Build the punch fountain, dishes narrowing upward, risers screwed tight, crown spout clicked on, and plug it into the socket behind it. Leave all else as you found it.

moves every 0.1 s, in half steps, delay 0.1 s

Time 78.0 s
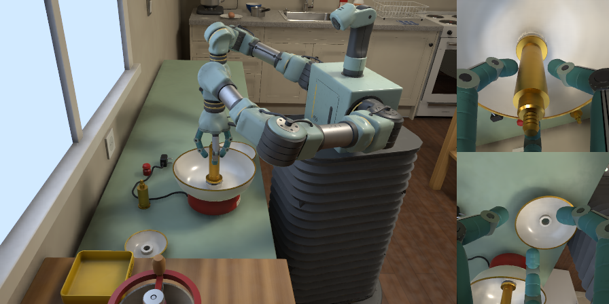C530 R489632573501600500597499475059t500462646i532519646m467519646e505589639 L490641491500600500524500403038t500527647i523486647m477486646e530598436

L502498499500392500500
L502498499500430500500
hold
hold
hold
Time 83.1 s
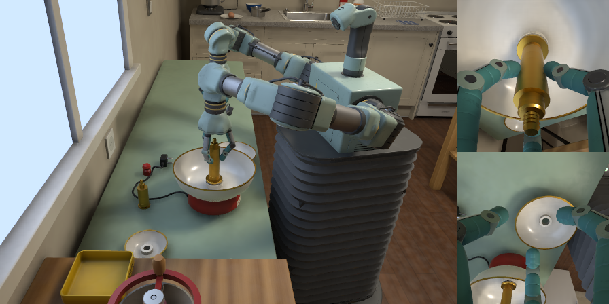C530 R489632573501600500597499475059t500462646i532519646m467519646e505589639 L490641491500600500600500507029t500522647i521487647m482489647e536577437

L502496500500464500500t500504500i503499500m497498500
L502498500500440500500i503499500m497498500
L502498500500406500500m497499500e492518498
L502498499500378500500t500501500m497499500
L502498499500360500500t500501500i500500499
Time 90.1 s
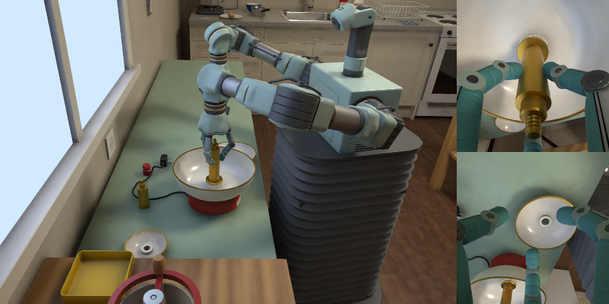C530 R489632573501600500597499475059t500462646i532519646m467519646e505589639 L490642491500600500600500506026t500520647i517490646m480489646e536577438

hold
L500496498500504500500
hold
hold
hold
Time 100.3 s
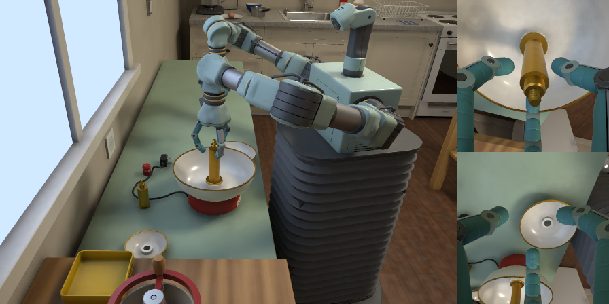C530 R487624582500600500593500462059t500462646i532519646m467519646e510585645 L490630491500600501559499581047t500532646i527484646m472484647e538572439

R488440563500530500500 L533430541500496500500
R493462537 L545486573500496500500
L550530603500494500500
L547564625500494500500
L540580636500492500500
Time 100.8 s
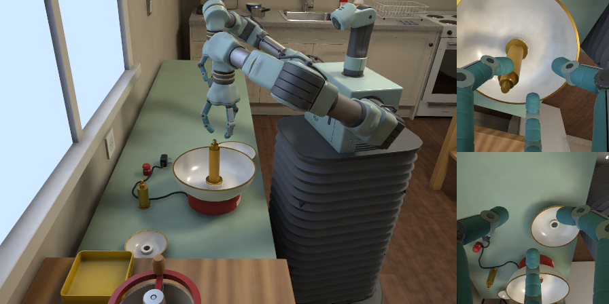C530 R485617590500600500587500450059t500462646i532519646m467519646e515582649 L496625504500600500556500583048t500532646i528484646m472484647e537568444

L533588640500492500500
L526590643500492500500
L522592642502492500500
L520596639502492500500
L521604629502492500500
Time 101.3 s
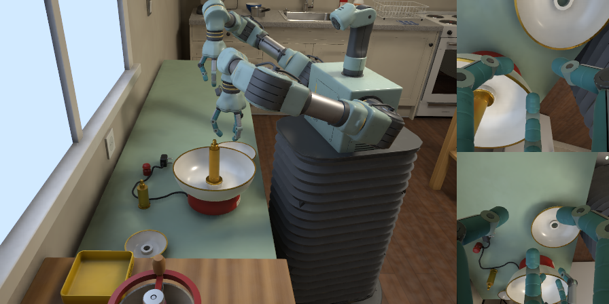C530 R485617590500600500587500450059t500462646i532519646m467519646e515581649 L502645535500600500551500586048t500532646i528484646m472484647e522580468

L521608613
L519600581502494500500
L514582551
L509552523501498502500
hold
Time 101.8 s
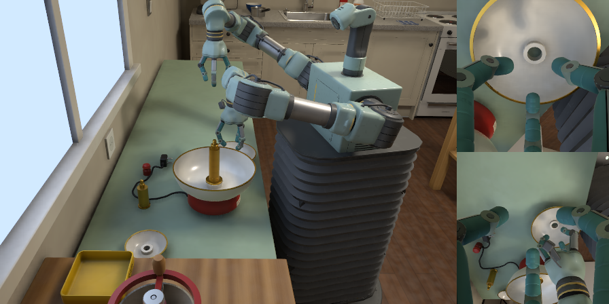C530 R485617590500600500587500450059t500462646i532519646m467519646e515581649 L505663551500600500548500588048t500532646i528484646m472484647e516591482

hold
hold
hold
L500522498
L500546498e493542504
L501562496499500498500
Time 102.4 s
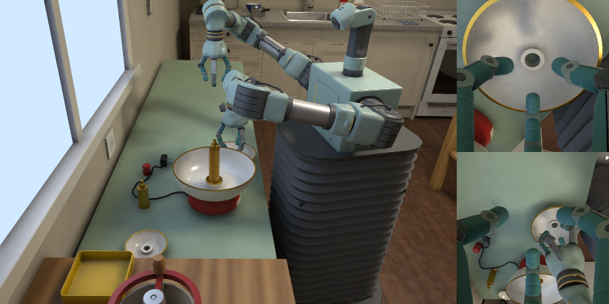C530 R485617590500600500587500451059t500462646i532519646m467519646e515581649 L505666552499600500548500588048t500532646i528484646m472484647e516593483

L502558499
L502546499
L502532499
L502518499
hold
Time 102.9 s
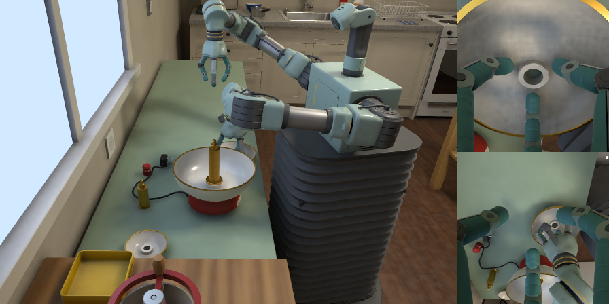C530 R485617590500600500587500451059t500462646i532519646m467519646e515581649 L505678552501600500548500588048t500532646i528484646m472484647e515602484

hold
hold
L505502497t500497500i497502500m503502500
Lt500496500m504502500
hold
L505500497t500496500i497502500m504502500
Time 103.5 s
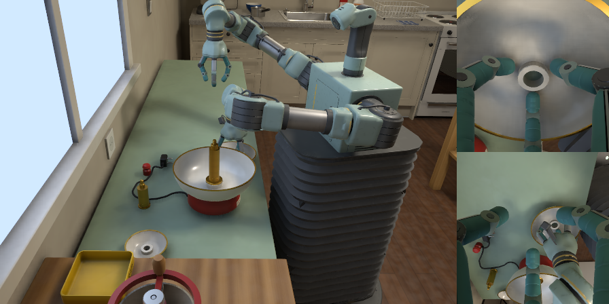C530 R485617590500600500587500450059t500462646i532519646m467519646e515581649 L505678552500600499548500588042t500528646i526485646m475485646e515602484

Lt500496500i497502500m504502500
Lt500496500
Lt500496500i497502500m504502500
Lt500496500i497502500m503502500
Lt500496500m503502500
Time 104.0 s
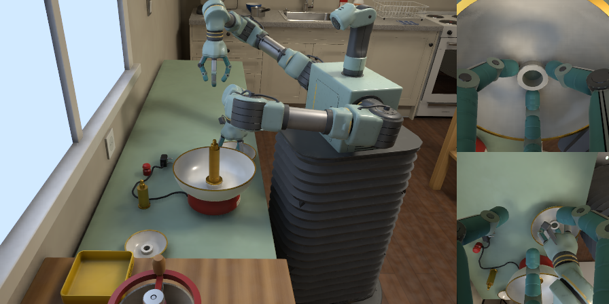C530 R485617590500600500587500450059t500462646i532519646m467519646e515581649 L505678552501600500548500588033t500523646i522487646m479488646e515602484

Lt500501500i501499500m503502500
Lt500496498i495503498m505503498
Lt500489495i486508494m514508493
Lt500481492i478513488m521512488
Lt500481491i477513487m522513487
Li478513488
Lt500483492
L502486499500498502500
L502462499500496502500
L501426496501488502500
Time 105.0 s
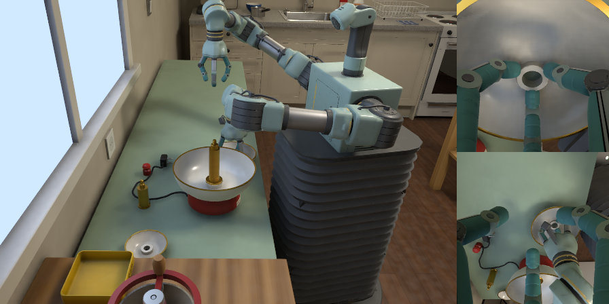C530 R485617590500600500587500451059t500462646i532519646m467519646e515581649 L505677551500600500548500588028t500521646i520488645m481489646e515601484

L499388489502480500500
L494362476502472500500
L488350460502466500500
L482350442500462500500
L476358422500460500500
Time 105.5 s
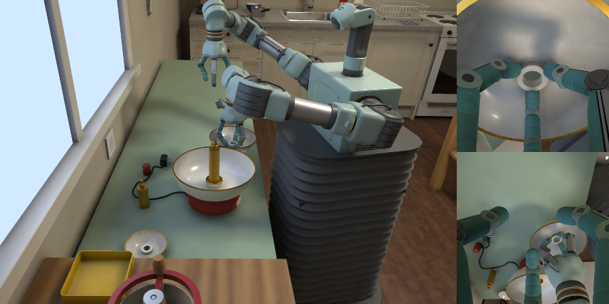C530 R485617590500600500587500451059t500462646i532519646m467519646e515581649 L503655548499600501533500594028t500521646i520488645m481489646e518585478

L472368406500458498500e536432424
L470380391502456499500e540442415
L468392381502456499500
L469402370502456500500
L470414365500458500500
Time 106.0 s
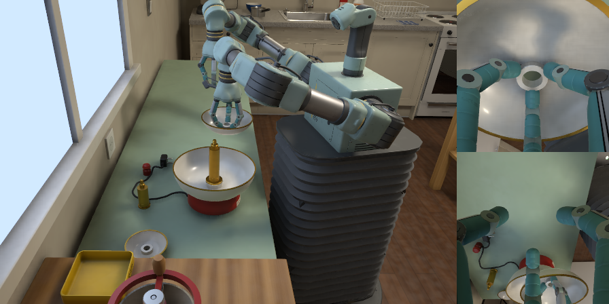C530 R485617590500600500587500451059t500462646i532519646m467519646e515581649 L498632530500600501507499600028t500521646i520488645m481489646e525574464

L472424357500460500500
L477442356500462500500
L481462357500466500500
L488490377500472500500
L493516412500478500500
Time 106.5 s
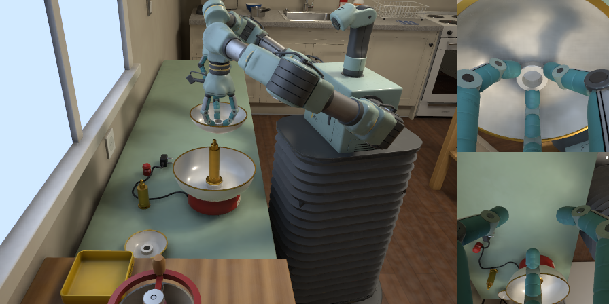C530 R485617590500600500587500450059t500462646i532519646m467519646e515581649 L491618499500600502477498597028t500521646i520488645m481489646e538567443

L498536450500486500500
L501544480500492500500
L502538492
hold
hold
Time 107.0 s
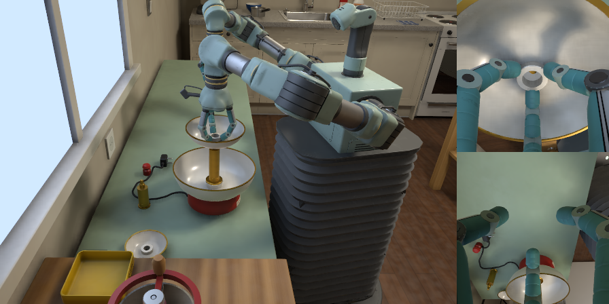C530 R485617590500600500587500450059t500462646i532519646m467519646e515581649 L490625491500600502469498595028t500521646i520488645m481489646e539572438

hold
hold
L502498500
L500502500498500501500
L500506502
L500510502
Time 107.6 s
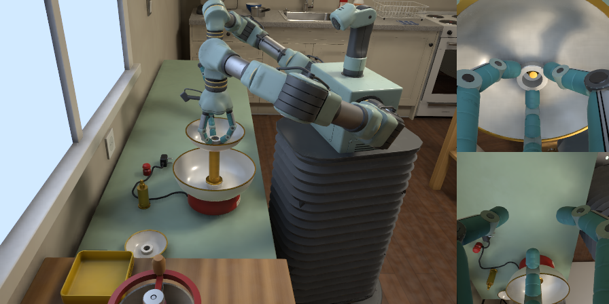C530 R485617590500600500587500450059t500462646i532519646m467519646e515581649 L490626491499600502469498595028t500521646i520488645m481489646e538572438

L501512502
L502512500
L502512499
L502512499
L502512499
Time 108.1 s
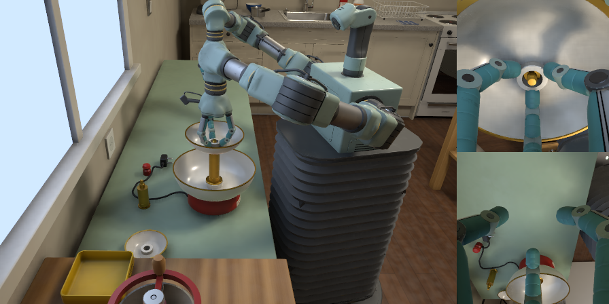C530 R485617590500600500587500450059t500462646i532519646m467519646e515581649 L490628491499600501469499595028t500521646i520488645m481489646e537574438

L502512499
L502512499
hold
hold
L502496499
